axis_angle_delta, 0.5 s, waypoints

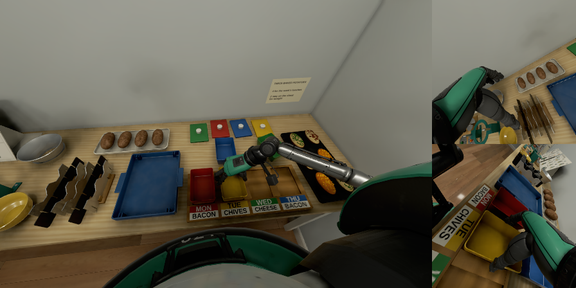R 317 -132 65, 0 1 -100, 12 99 1, 94, tips 14 -9 124, 24 102 126, 6 99 125, -10 43 56, -22 42 51. L 445 400 484, -1 0 -100, -100 0 1, 96, tips 15 12 123, 21 -106 124, 4 -106 125, -13 -107 122, -28 -104 102. Base. Head -12 50. Camera 80 -16 609, 62 -13 -77, -21 -98 0

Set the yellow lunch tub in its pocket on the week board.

right position: -0.1 -0.1 0.7; rotation: 0.96 0.18 0.21 0.2; gripper: 9.6; thumb: 0.0 -0.3 -0.1; index: 0.0 0.2 -0.1; middle: 0.0 0.3 0.0; ring: 0.0 0.0 0.0; little: 0.1 -0.1 0.1
left position: 0.0 0.0 0.0
base: 0.0 0.0 0.0
